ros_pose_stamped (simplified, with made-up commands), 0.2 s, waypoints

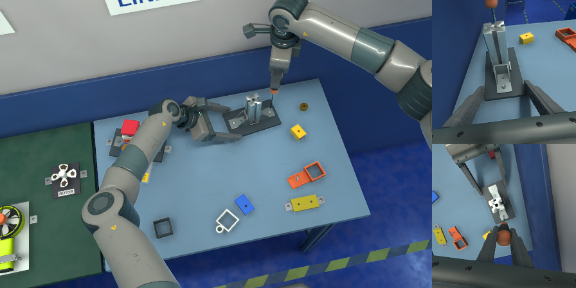R 749 -62 199, 0 0 -100, 92 -39 0, 27. L 735 67 19, 8 -74 -67, -99 -11 0, 94. Base. Camera 154 213 1123, 43 -7 -90, -22 -98 -3
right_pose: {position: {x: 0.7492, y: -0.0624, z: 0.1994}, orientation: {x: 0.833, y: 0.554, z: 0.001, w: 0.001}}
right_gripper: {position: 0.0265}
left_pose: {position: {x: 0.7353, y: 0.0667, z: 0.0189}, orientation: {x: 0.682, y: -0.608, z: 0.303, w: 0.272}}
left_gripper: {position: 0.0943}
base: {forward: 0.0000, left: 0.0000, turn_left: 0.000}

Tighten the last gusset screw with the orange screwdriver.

right_pose: {position: {x: 0.7496, y: -0.0626, z: 0.2013}, orientation: {x: 0.631, y: 0.776, z: 0.001, w: 0.001}}
right_gripper: {position: 0.0166}
left_pose: {position: {x: 0.7353, y: 0.0667, z: 0.0185}, orientation: {x: 0.682, y: -0.608, z: 0.302, w: 0.271}}
left_gripper: {position: 0.0879}
base: {forward: 0.0000, left: -0.0001, turn_left: 0.000}
